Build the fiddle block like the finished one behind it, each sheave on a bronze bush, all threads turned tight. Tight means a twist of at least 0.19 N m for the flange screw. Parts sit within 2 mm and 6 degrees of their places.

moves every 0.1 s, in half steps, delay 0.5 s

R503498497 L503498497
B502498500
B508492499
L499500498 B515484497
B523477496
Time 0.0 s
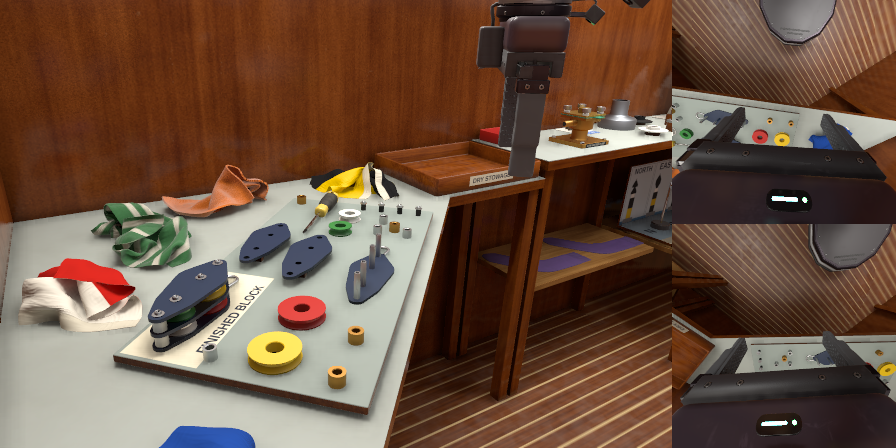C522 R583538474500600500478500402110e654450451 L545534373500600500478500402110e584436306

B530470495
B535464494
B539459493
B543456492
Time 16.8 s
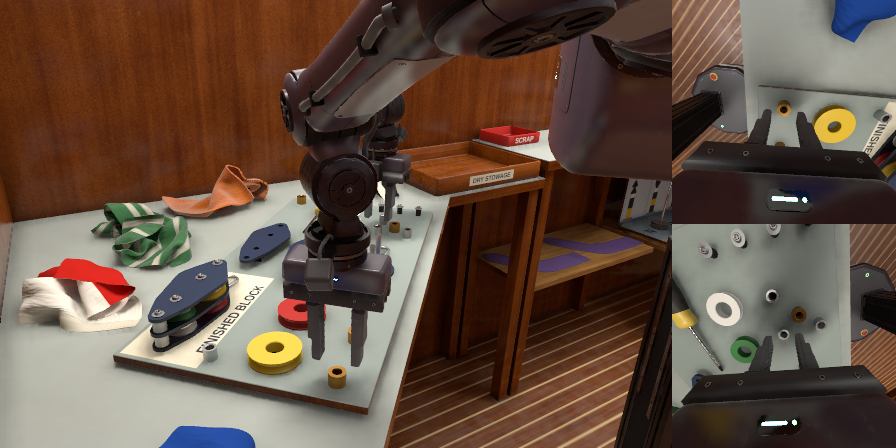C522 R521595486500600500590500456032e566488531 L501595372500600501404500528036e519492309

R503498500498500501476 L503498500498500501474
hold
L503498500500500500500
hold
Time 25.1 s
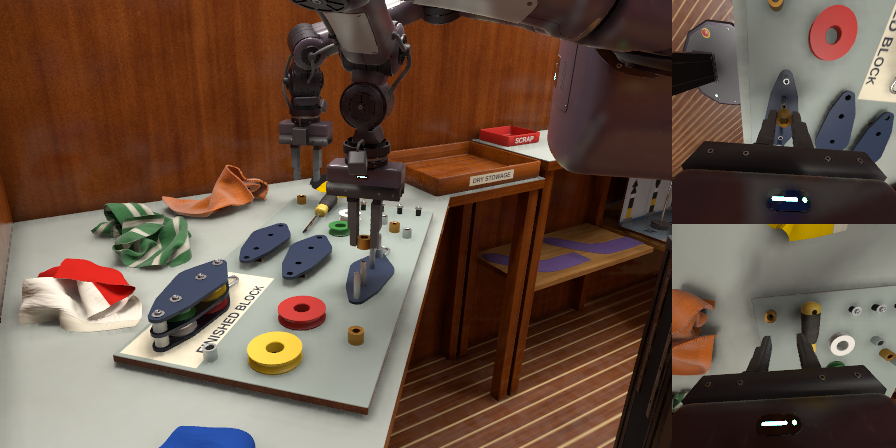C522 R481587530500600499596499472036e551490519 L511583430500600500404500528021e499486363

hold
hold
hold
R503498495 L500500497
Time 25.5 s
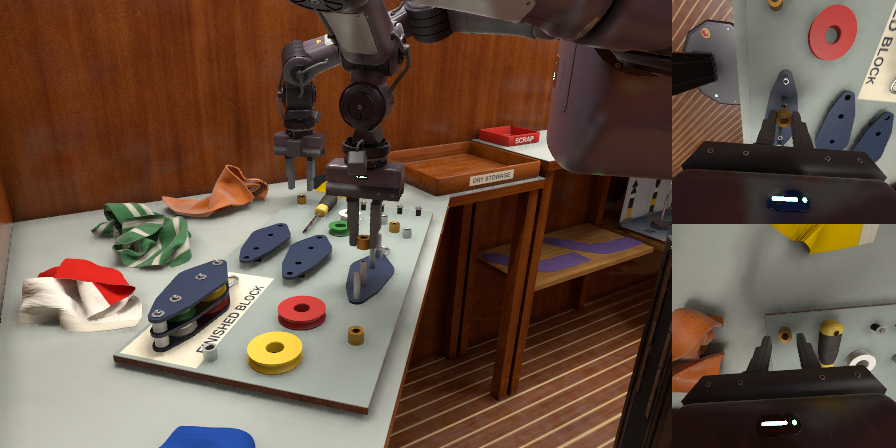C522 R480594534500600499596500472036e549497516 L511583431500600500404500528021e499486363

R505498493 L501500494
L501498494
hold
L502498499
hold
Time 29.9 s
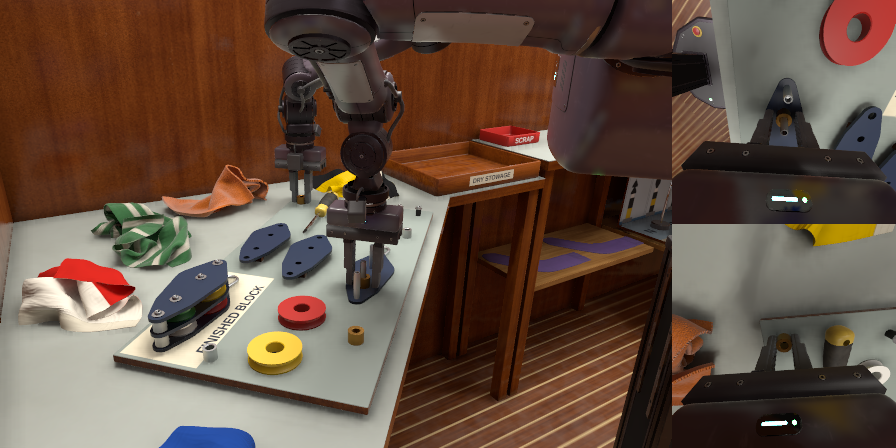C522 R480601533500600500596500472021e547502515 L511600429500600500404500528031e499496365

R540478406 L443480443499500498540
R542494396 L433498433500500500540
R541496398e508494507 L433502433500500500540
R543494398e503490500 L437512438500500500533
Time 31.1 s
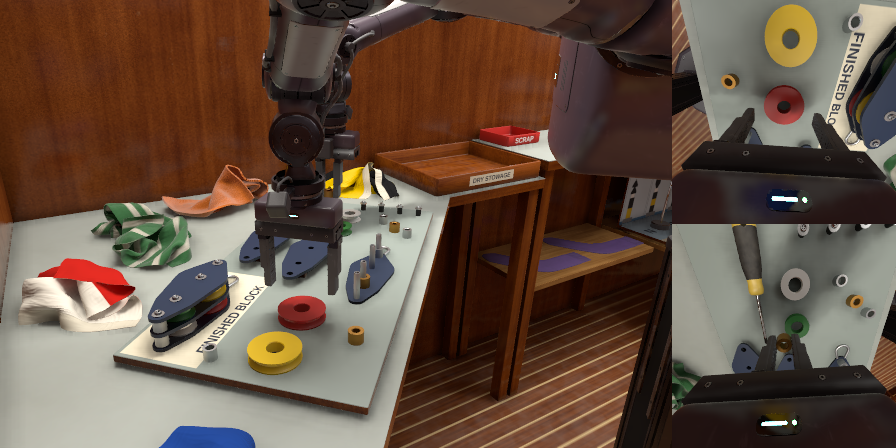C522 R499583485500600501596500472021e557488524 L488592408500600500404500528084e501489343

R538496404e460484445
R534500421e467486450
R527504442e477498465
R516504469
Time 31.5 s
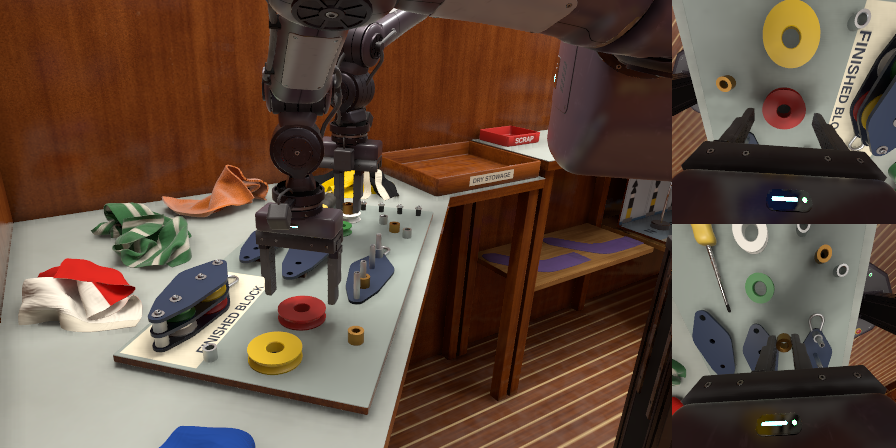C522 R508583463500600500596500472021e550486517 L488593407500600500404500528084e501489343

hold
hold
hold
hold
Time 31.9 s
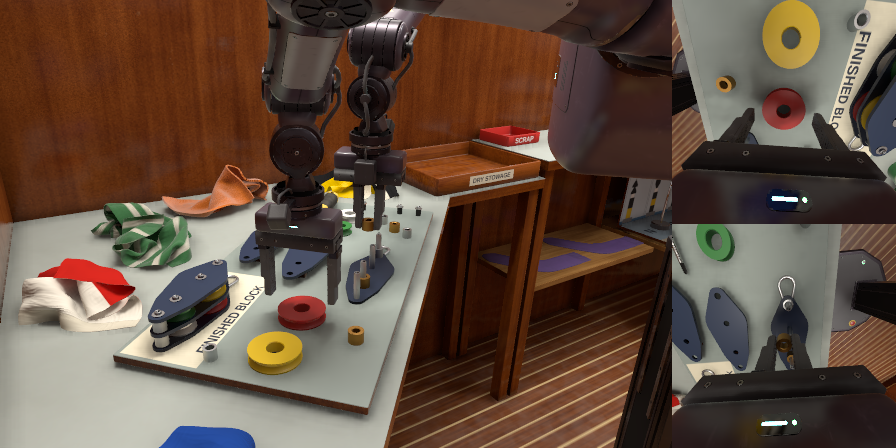C522 R515583445500600500596500472021e543484506 L488594407500600500404500528084e501489343

hold
R501498502 L503498500
R501498504 L504498502
hold
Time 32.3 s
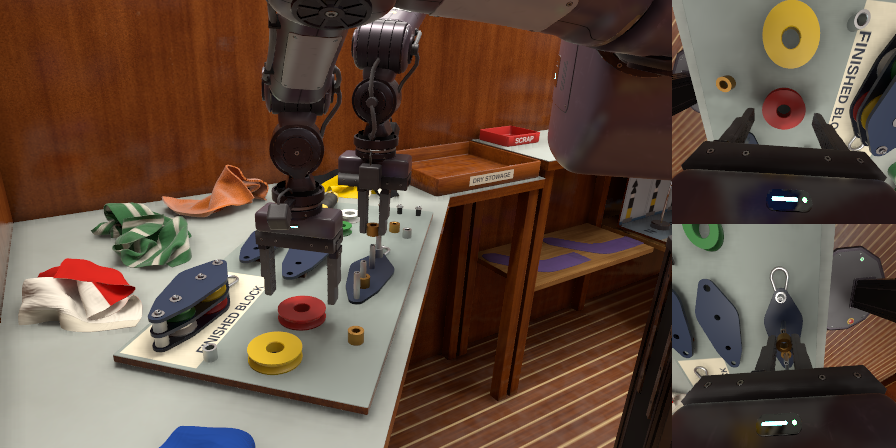C522 R516584444500600500596500472021e543484506 L488593408500600500404500528084e501489343

hold
hold
hold
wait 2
R504512502 L503516500
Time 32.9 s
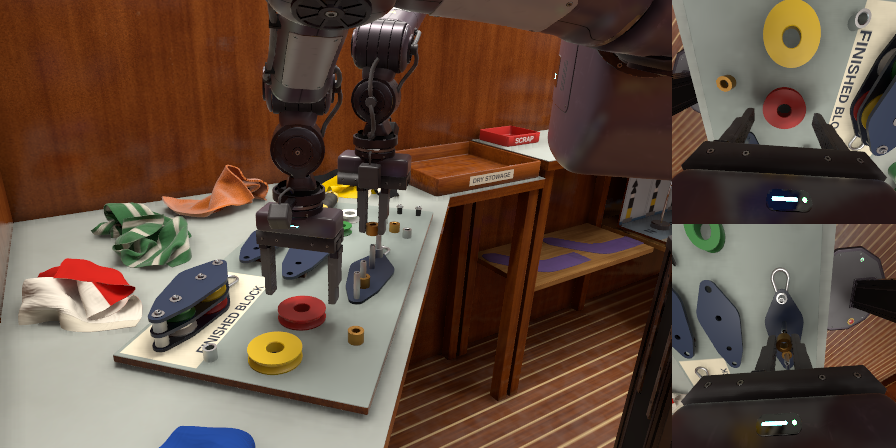C522 R516584445500600500596500472021e543484506 L488593408500600500404500528084e501489344

R505524503 L502532499
R503526503 L502536499
R501520502 L503530500
R503520500 L503518500
R503522500 L502504499501500502474
R503528500
R502534499
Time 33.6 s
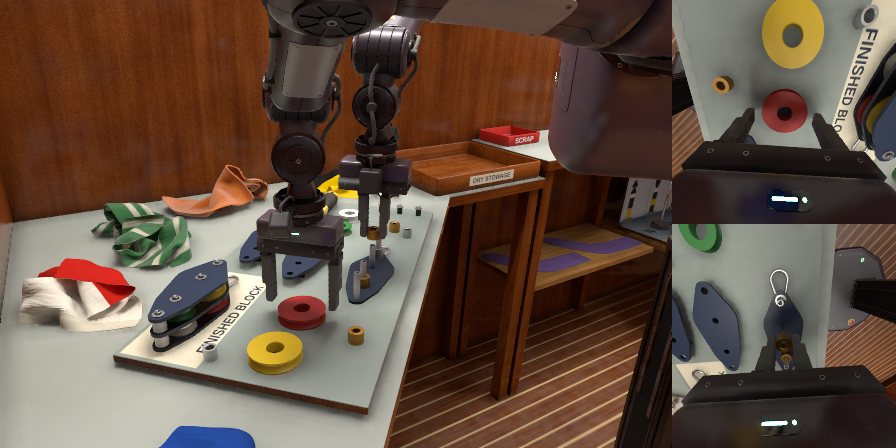C522 R516587445500600500596500472021e542487506 L488598408500600500404500528084e500492345

R502534499
R503532500
R503518500
L503498500
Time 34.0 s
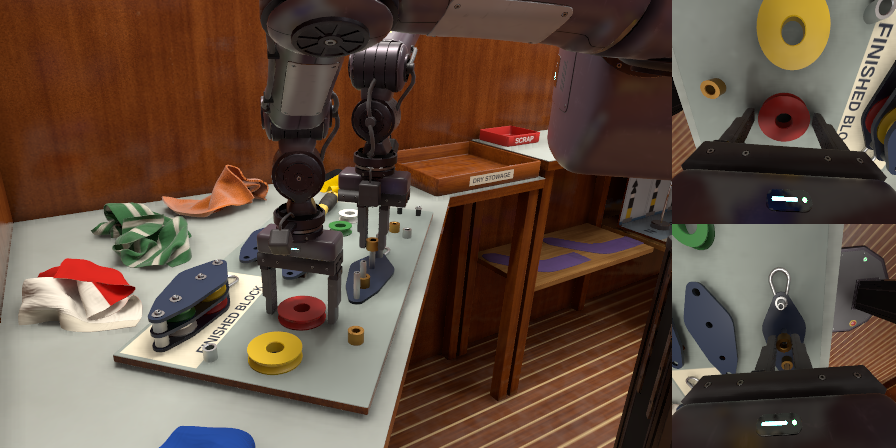C522 R516592445500600500596500472021e541490505 L488602408500600500404500528084e500494345

hold
hold
R503498500500502500510
hold
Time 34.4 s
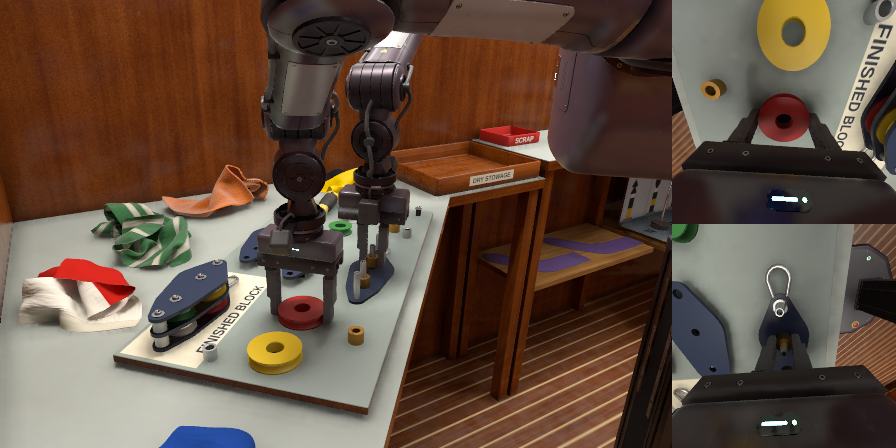C522 R516600445500600500596500472021e540494504 L488602407500600500404500528070e500494345

hold
hold
hold
hold
hold
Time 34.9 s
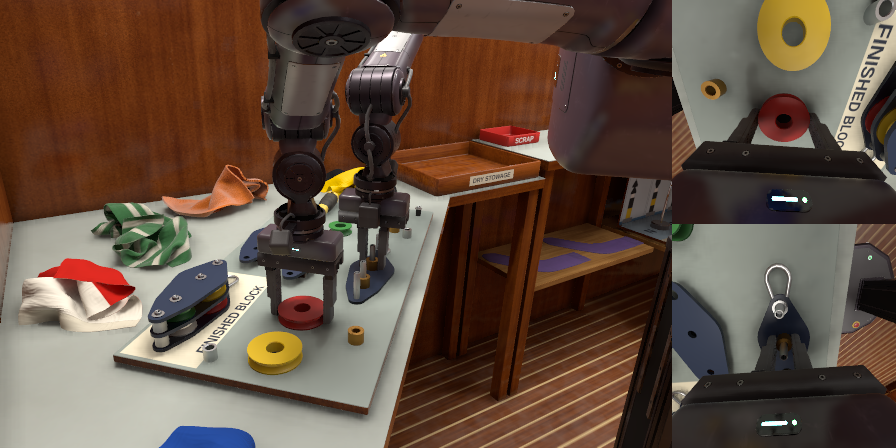C522 R516600445500600500596500471021e540494504 L488602407500600500404500528069e500494345

hold
R501474502500498500500e502480499 L503474500
R501448504500496500500 L504446502
R501430517500494500500 L513424516
R497428538500490500531 L526420533e501460520
R494452569500482500500 L545448556e495472548
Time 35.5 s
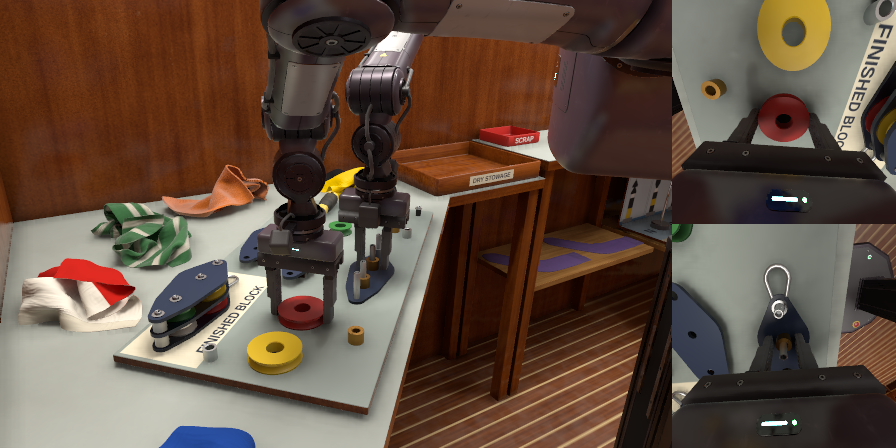C522 R516600445500600500596500471031e540494504 L488602408500600500404500528069e500494345

R490482593500478500500 L560480577499502498500
R488498603500476500500 L567496589
R488500603500476500500 L566498591
R489500601500478500500e546490540 L568500587
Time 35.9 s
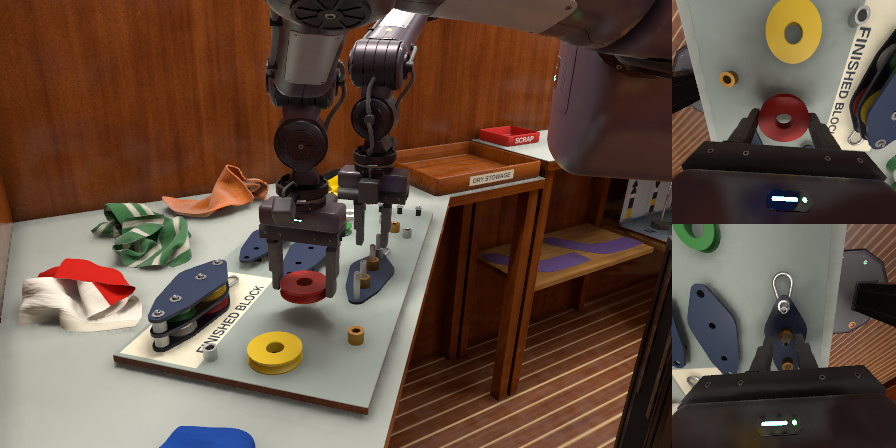C522 R515586449500600500597500476031e545485509 L491587411500600501404499528070e501487344

R488498600500476500500e543490534 L566502581
R490498598500476500500e538494528 L552510561
R488500597501476502500e536498525 L534518539
R486508594501476502500e527522524 L516514520
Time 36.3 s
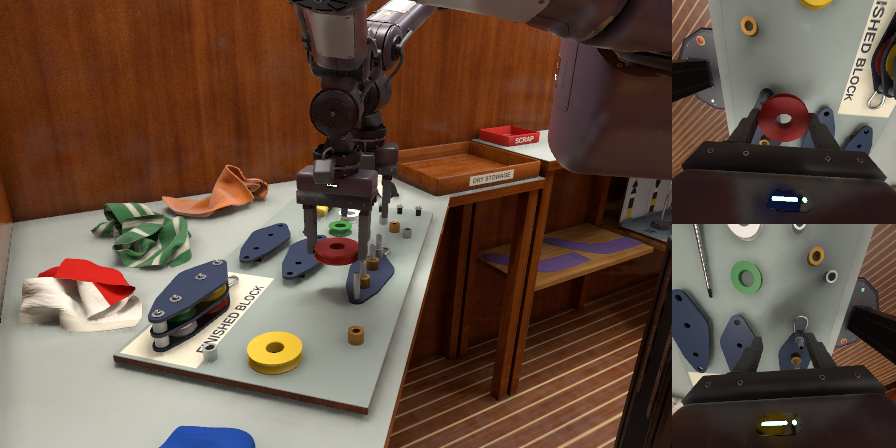C522 R512584471500600500600500494062e556482521 L504585429500600500404500529069e499487361

R488522584502478499500
R494540553502486499500
R498546520501494502500
R501528502e492526499
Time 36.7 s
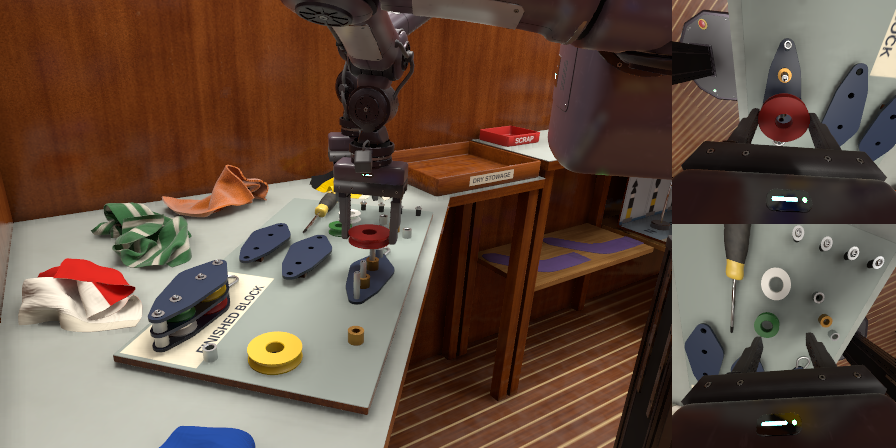C522 R510584493500600499599500512062e566480529 L516587444500600500404500529069e501490377

hold
R503498497
hold
hold
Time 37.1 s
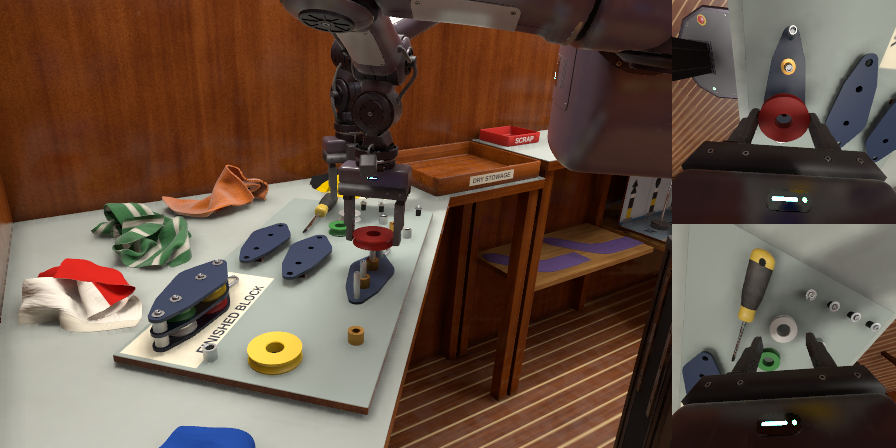C522 R508592506500600500597500523062e568486531 L516588445500600500404500529069e501491378

hold
R499498496 L500498497
R499498496500498500500 L499498496
hold
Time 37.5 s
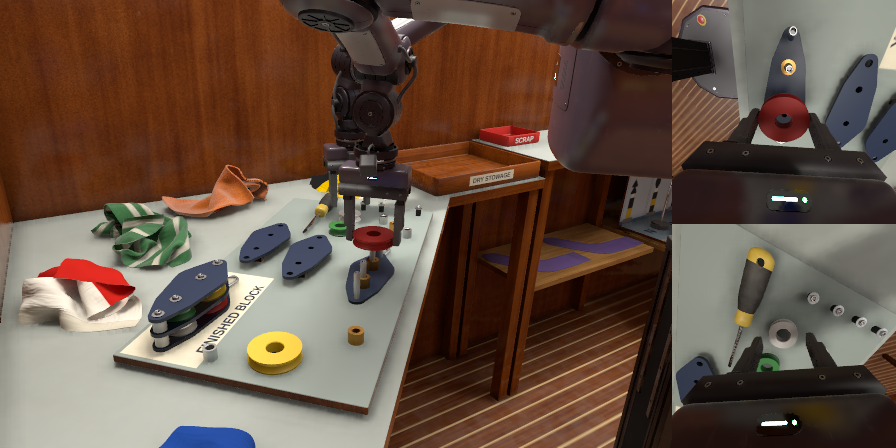C522 R508593506500600500597500523062e568488532 L516588445500600500404500529069e501491378

R502498496
hold
hold
hold
hold
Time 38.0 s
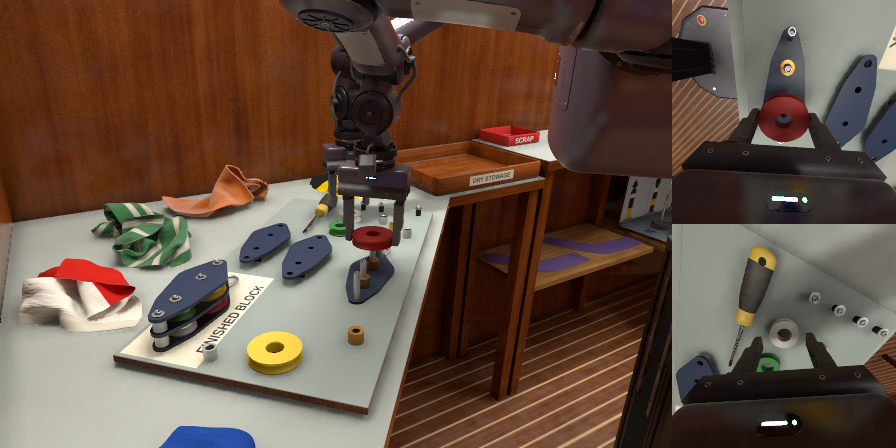C522 R508594506500600500597500524062e568488532 L516588444500600500404500529069e501490378

hold
R502514499 L502514499
R502532499 L503528500
R502536499 L503532500
R502530499 L502530499
R503516497 L502522499
R503504497500500500474 L503518497
L503520497
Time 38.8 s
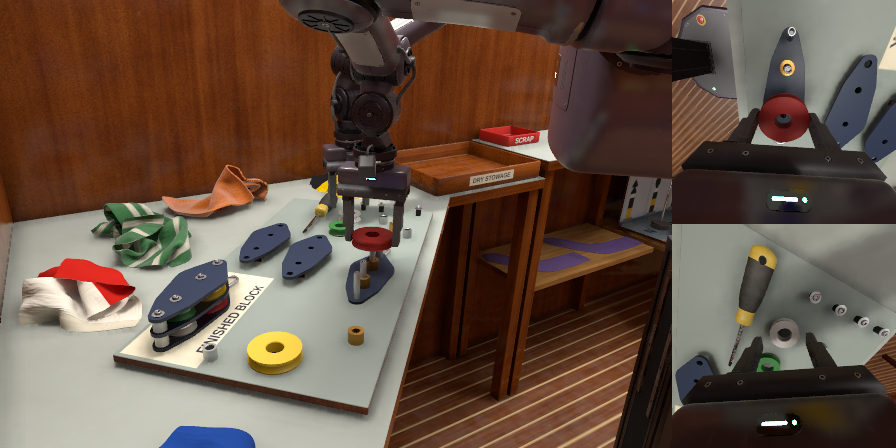C522 R508596506500600500597500524062e567490531 L516590444500600500404500529069e501492379

L502522499e502508509
L500514497
hold
hold
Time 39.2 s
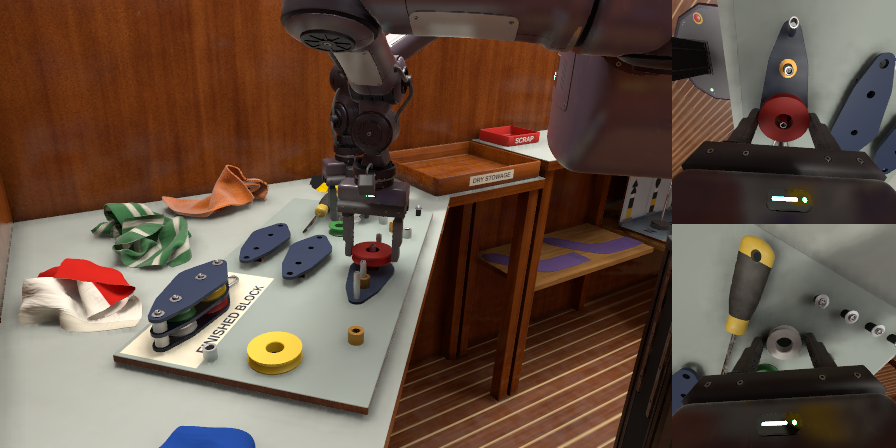C522 R508601506500600500597500524062e566492531 L516596445500600500404500529069e501496380

hold
hold
hold
L502498499500500500510
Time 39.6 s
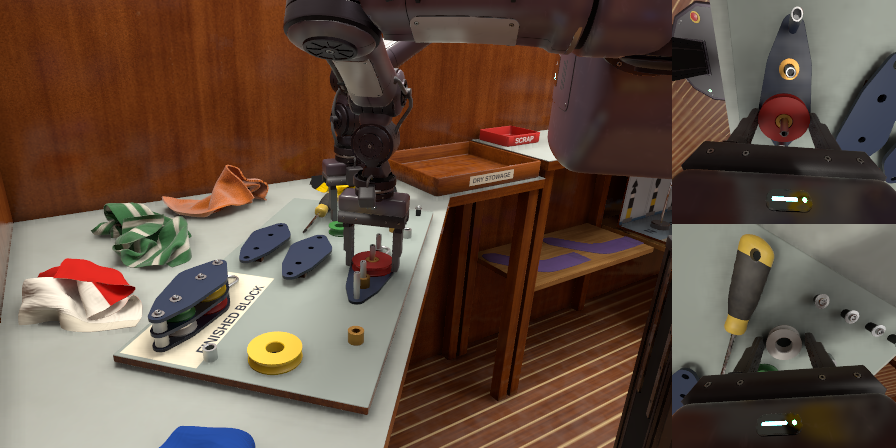C522 R508602506500600500597500524048e565492531 L516600445500600500404500529069e501497381

hold
hold
hold
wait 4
R500474497 L502474496
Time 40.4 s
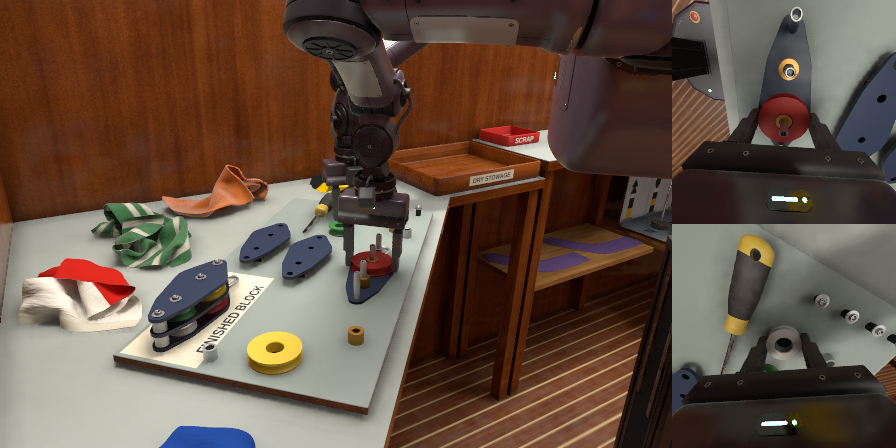C522 R508602506500600500597500524047e565492531 L516600445500600500404500529071e501497381

R502450496501502502500 L501448494
R503428485501504502500 L490430485
R505420468502506499500e499464493 L479426471498500501460
R505444437500514497500e482474484 L457450450498500501460
R505476408499520498500e464494475 L440482430500500500460
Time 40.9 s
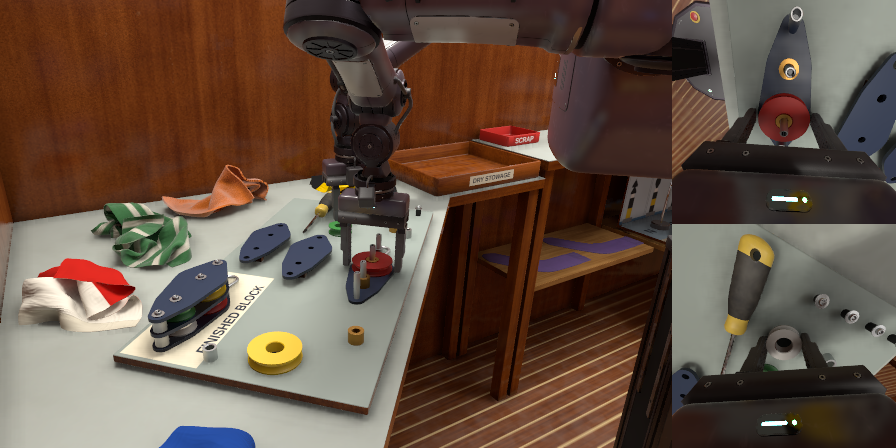C522 R508600506500600500597500524047e566491531 L516598445500600500404500529079e501496380

R504494397500520500500 L433498423
R504498394500520500500 L431500422e500488430
R508500396500520500500 L434498425500500500463
R508500396500518500500 L437498425
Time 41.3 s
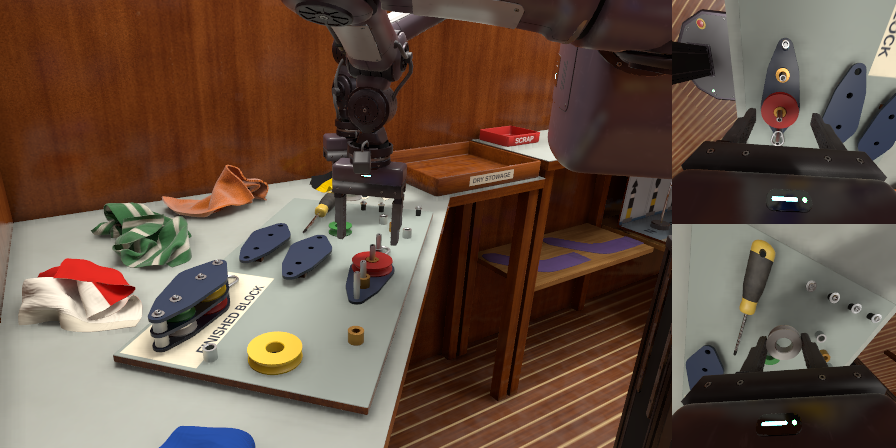C522 R508585499500600500599500517047e567484531 L511584439499600500404500529079e500488371

R508498396500518500500 L435498424
R506498397500520500500e446508440 L433498423
R505498398498520501500e449506434 L434500425
R506498397498518501500e452498428 L434498425
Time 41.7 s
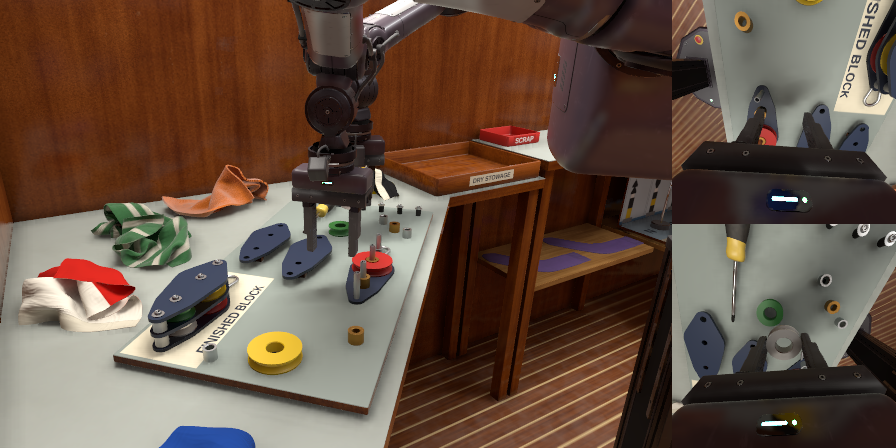C522 R509585476500600500600500502047e557486523 L495584422500600500404500529041e500485354

R508500398500518500500e454492421 L435498426
R507500404500518500500e460502422 L435500426
R505510427500516500500e471512439 L438508430
R503520453498514501500 L444520437
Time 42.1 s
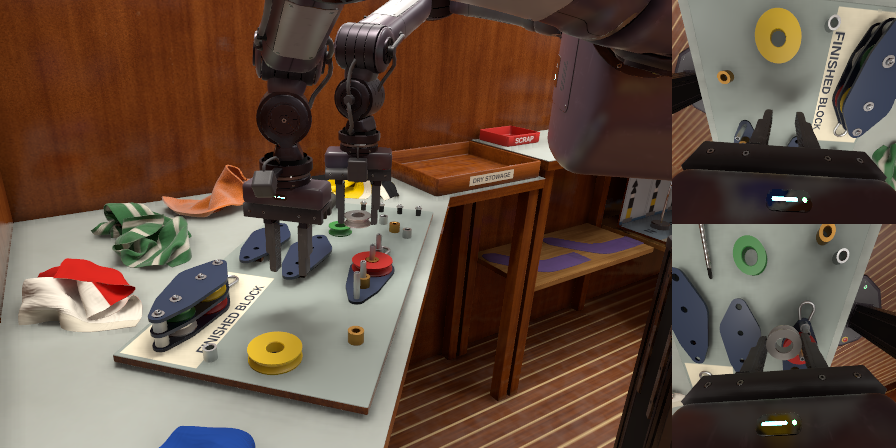C522 R510585453500600500599500487047e545487511 L480584405500600500404500529033e502485341

R504516479 L467536462
L486544486
L499528498
R503498503500500500500 L503508500
